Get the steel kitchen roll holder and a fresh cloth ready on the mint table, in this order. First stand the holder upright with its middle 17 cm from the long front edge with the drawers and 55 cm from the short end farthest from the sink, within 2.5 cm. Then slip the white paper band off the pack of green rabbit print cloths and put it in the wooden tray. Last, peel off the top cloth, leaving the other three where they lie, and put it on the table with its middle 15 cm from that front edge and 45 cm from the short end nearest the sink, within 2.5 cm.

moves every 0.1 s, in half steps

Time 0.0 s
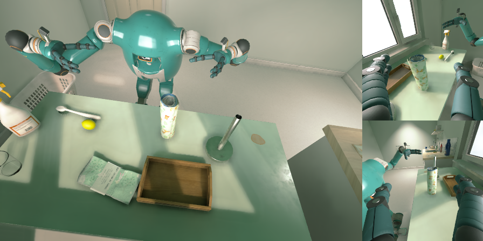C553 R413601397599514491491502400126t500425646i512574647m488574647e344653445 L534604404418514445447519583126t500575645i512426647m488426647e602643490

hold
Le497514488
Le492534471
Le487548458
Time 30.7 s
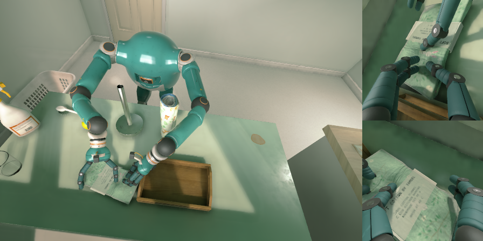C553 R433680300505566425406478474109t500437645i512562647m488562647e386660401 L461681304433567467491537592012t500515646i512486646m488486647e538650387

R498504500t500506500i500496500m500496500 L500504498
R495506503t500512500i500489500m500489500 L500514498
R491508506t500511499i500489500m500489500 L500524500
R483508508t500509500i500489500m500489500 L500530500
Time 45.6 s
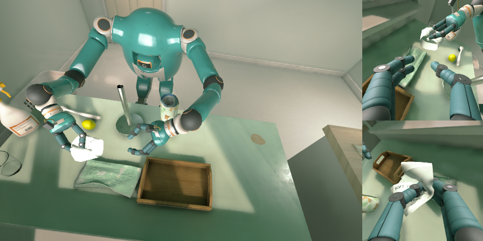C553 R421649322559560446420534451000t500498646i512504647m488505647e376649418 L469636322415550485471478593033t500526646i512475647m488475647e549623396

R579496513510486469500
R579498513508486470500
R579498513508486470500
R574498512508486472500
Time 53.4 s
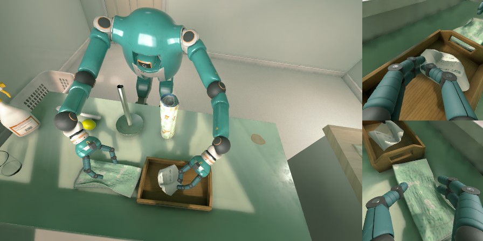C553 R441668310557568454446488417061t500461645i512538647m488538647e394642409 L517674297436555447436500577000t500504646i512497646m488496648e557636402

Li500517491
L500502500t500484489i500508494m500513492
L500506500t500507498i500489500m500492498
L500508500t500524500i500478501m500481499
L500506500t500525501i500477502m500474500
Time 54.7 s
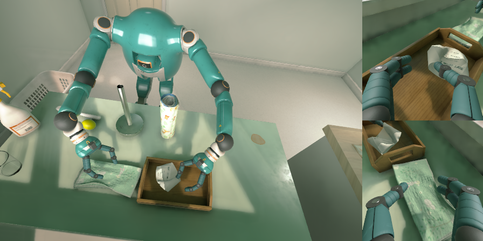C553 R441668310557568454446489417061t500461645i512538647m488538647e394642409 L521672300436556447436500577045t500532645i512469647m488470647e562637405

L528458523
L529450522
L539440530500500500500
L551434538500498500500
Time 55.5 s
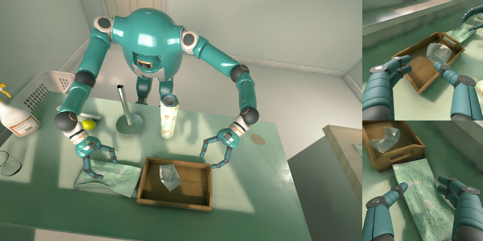C553 R441668310557568454446489417061t500461645i512538647m488538647e394643409 L546650317440555443431500573045t500532645i512469647m488470647e587624423

R500498500 L583464553500492502500
L583468553502490502500
L585468553502488500500
L585470551502484500500
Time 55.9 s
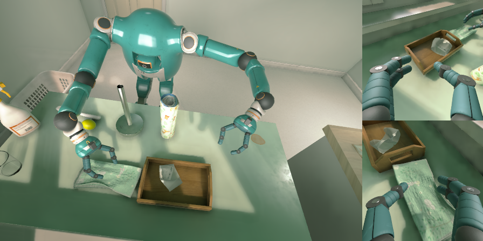C553 R441668310557568454446489417061t500461645i512538647m488538647e394643409 L564642329445555438425499566045t500532645i512469647m488470647e597615438

L576472547502482500500
L568476540502484500500
L562480538502486500500
L556484533502486500500e475384528
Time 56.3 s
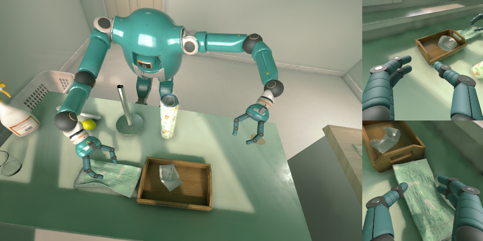C553 R441668310557568454446489417061t500461645i512538647m488538647e394643409 L578637337452556432418499557045t500532645i512469647m488470647e599598450

L554484531502484500500e470394521
L560478532500482500500
L563478535504476499500e483442533
L566476539508468498500e484450540
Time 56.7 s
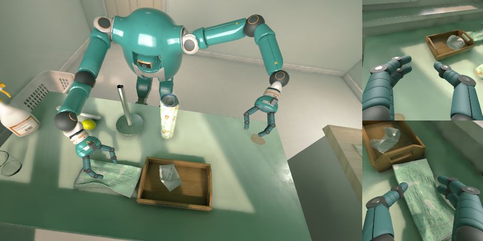C553 R441668310557568454446489417061t500461645i512538647m488538647e394642409 L592632344465558426410499543045t500532645i512469647m488470647e594579456

L568472538507464496500e482452541
R498504500 L566476539507466496500e481458535
R500522502 L565476535507466496500e480462529
R501542504 L560478532506468499500e481468525
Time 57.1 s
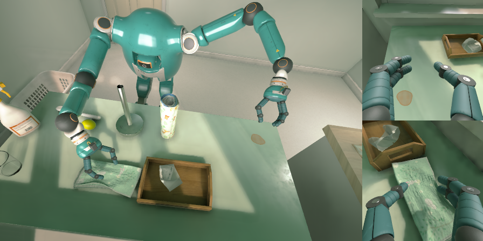C553 R441672311557568454446489417061t500461645i512538647m488538647e394644410 L607626352486562423402500518045t500532645i512469647m488470647e590570464

R501546506 L549480526506474499500e481474516
R501540506 L535486521503482497500e484478510
R500524502 L519494510502490500500
L507498503
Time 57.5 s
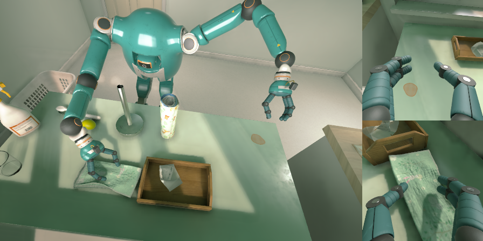C553 R441678311557568454446488417061t500461645i512538647m488538647e394648411 L613624356495564423400500507045t500532645i512469647m488470647e587565466

hold
hold
hold
R500504500
R500510500
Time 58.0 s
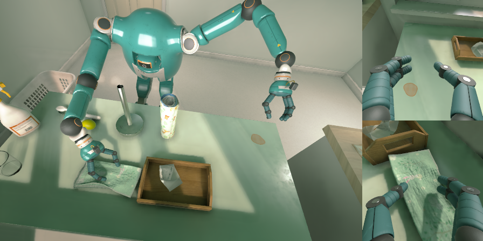C553 R441679311557568454446488417061t500461645i512538647m488538647e394648411 L613624356495564423400500507045t500532645i512469647m488470647e587565466

R500512500
R500512500
R500512500
R500512500
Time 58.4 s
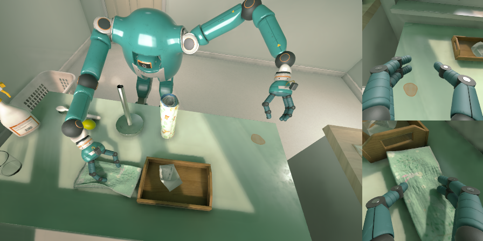C553 R441682311557568454446489417061t500461645i512538647m488538647e395648412 L613624356495564423400500507045t500532645i512469647m488470647e587565466

R500512500
R500512500
R500514500
R500516500
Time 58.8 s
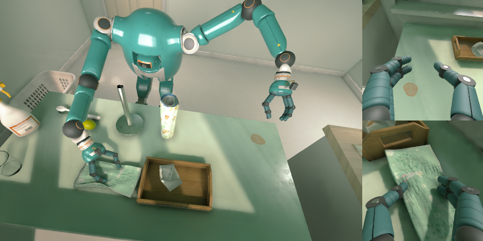C553 R441683311557567453446488417061t500460645i512538647m488538646e395649412 L613624356495564423400500507045t500532645i512469647m488470647e587565466

R500518500
R500500500m500501500
hold
Rt500501501
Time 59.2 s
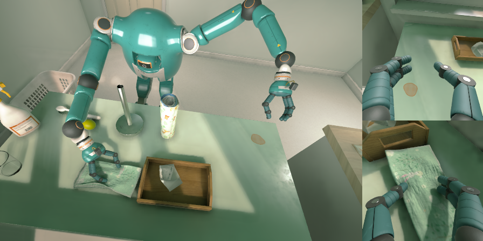C553 R441683311557568454446489417061t500460645i512538647m488538646e395649412 L613624356495564423400500507045t500532645i512469647m488470647e587565466

R500504500
hold
R500504500500500500500
Rt500506500i500495500m500495501
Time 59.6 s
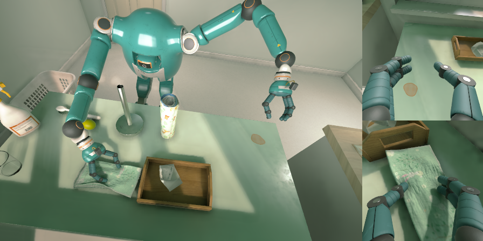C553 R441682311557567453446488417060t500461646i512538647m488538646e395649412 L613624356495564423400500507045t500532645i512469647m488470647e587565466

R498506500m500495500
R498506500500498502500i500495500
R498506500498498502500t500506500i500495500m500495500
R500506502498500502500t500506499i500495500m500495500
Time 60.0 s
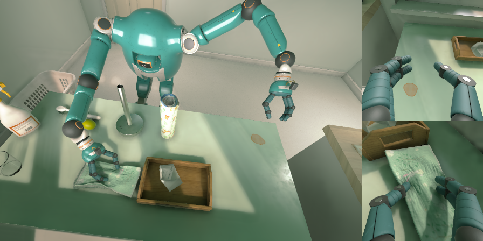C553 R441683311557567453447487416052t500466646i512533647m488536647e395649412 L613624356495564423400500507045t500532645i512469647m488470647e587565466

R500506502498500502500t500506499i500495500
R500506500498500502500t500506500i500495500m500495500
R498506500498500502500t500505500i500495500m500495500
R500506502498500502500t500505500i500495500m500495500
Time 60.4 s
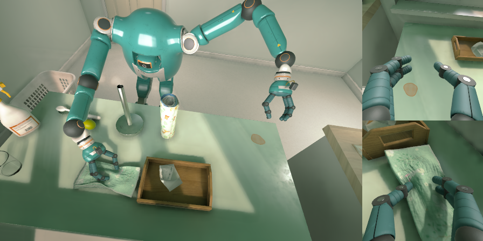C553 R441683312556567452447485417042t500471646i512526647m488534647e395650413 L613624356495564423400500507045t500532645i512469647m488470647e587565466

R500506502497500503500t500506500i500495500m500494500
R500506500497500503500t500506500i500495500
R498504500497500503500t500506499i500495500m500494499
R500506500497500503500t500507499i500495500m500494499
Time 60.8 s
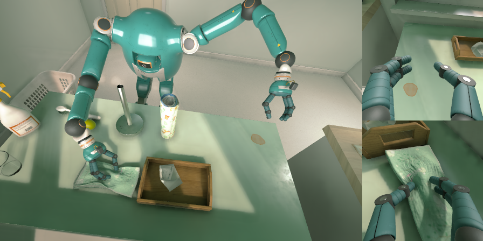C553 R441683312555567450447482417035t500475646i512522647m488532647e394651413 L613624356495564423400500507045t500532645i512469647m488470647e587565466

R500506500495500505500i500495500m500494499
R500504502495500505500t500506500i500495500
R498506502495500505500t500505500i500495500m500495500
R498506502493500506500t500505500i500495500m500495500
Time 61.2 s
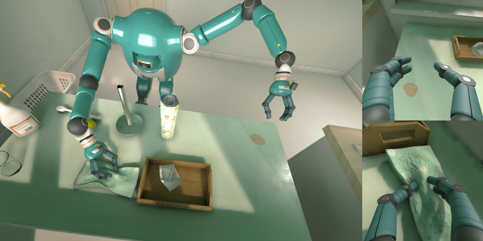C553 R441683312553566448448477418026t500480646i512517647m488530647e393653414 L613624356495564423400500507045t500532645i512469647m488470647e587565466

R498506500491500506500t500506500i500495500m500495500
R498506500491502506500t500506500i500494500m500494500
R498506500495502505500t500507499i500494499m500494499
R500506500498500502500t500505499i500493499m500493499
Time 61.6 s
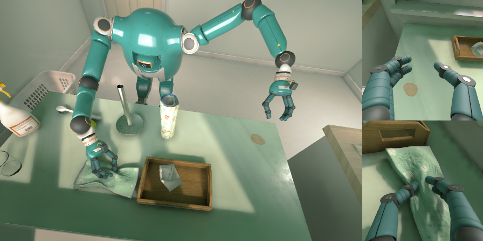C553 R441683312551565443448470420019t500484647i512513648m488527647e392656416 L613624356495564423400500507045t500532645i512469647m488470647e587565466

Rt500502499i500492499m500493499
hold
Ri500492498m500494499
Ri500496498m500493499
R498504500
R498494500
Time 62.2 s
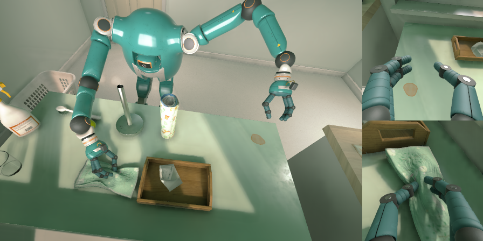C553 R441682312551565443448470420017t500483646i512511648m488523647e392656416 L613624356495564423400500507045t500532645i512469647m488470647e587565466

R500482500t500504498i500495498m500497499
R500462500t500514494i500488495m500490497
R500444500t500522490i500482492m500484494
R500438500t500522488i500482491m500483493
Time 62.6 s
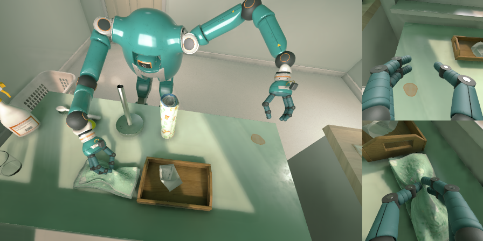C553 R441673312550565443449470420001t500491643i512505646m488514644e391653415 L613624356495564423400500507045t500532645i512469647m488470647e587565466

R502438502t500519490i500483492m500487495
R500436500t500519490i500482491
R500438500
R500444500
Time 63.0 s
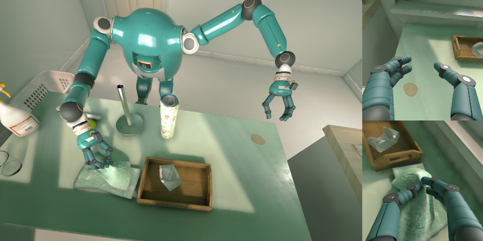C553 R441661312550565443448470420000t500492643i512505646m488512644e390648412 L613624356495564423400500507045t500532645i512469647m488470647e587565466

R500458500m500490496
R500478500
hold
hold
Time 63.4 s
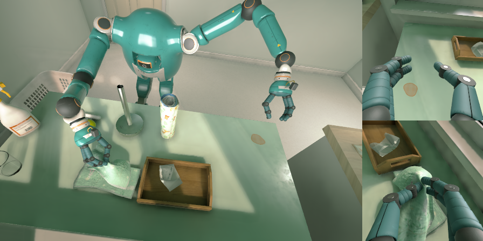C553 R441656312550565443448470420000t500492643i512505646m488512644e390645411 L613624356495564423400500507045t500532645i512469647m488470647e587565466

hold
hold
hold
hold
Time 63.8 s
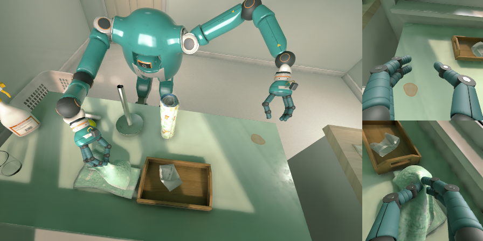C553 R441656312550565443449470420000t500492643i512505646m488512644e390645411 L613624356495564423400500507045t500532645i512469647m488470647e587565466

hold
hold
hold
hold
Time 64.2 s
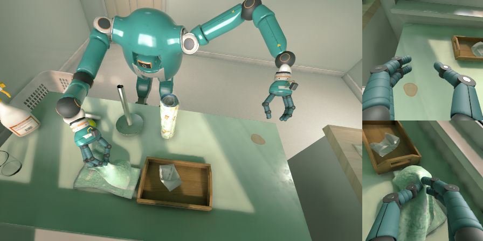C553 R441656312550565443449470420000t500492643i512505646m488512644e390645411 L613624356495564423400500507045t500532645i512469647m488470647e587565466

hold
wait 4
R516478500498500498500
R533454503497498497500
R550434503497498497500
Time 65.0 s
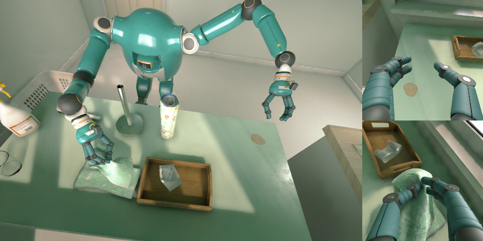C553 R446649312552564443449470420000t500492643i512505646m488512644e392643410 L613624356495564423400500507045t500532645i512469647m488470647e587565466

R558424504499498496500
R562414505497496495500
R562412505497496495500
R562414505497498495500
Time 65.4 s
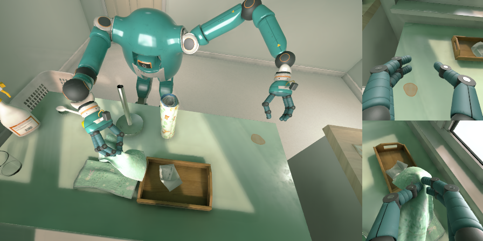C553 R458633313555561443450470419000t500492643i512505646m488512644e399634406 L613624356495564423400500507045t500532645i512469647m488470647e587565466

R562412505497498495500
R564412504496498493500
R564412502496498493500
R564414504495496495500
